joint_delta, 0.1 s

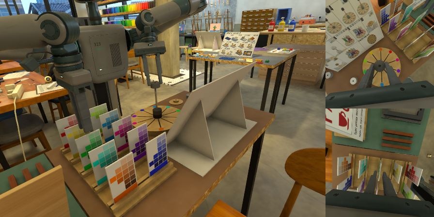R joints 110 57 -104 100 -79 91 133, 592 -379 168, -1 0 -100, -100 1 1, 21. L joints 116 20 -101 123 -92 69 75, 516 -26 193, 32 -19 -93, -51 -86 0, 40. Torso joints 617. Base. Camera 1090 -546 431, -65 63 -43, 71 70 -6

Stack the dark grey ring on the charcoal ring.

L494499496502490498505460 B500500500
